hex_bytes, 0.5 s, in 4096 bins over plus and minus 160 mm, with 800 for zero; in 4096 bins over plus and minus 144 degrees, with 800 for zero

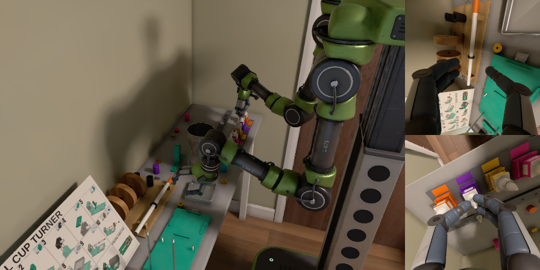R 219 853 1581, -7 99 -8, -60 -11 -79, 4, tips 0 -10 145, 12 9 146, -12 12 147. L -60 822 965, -68 71 22, 67 71 -21, 47, tips 0 33 145, 12 -31 147, -12 -31 147. Base. Camera 1751, 1 53 85, 100 -2 0

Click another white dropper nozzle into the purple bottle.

8207F18A18037FF800FFF8008008008008008008008008007F28047FA8008008009FD800800800800800800800800800800800800
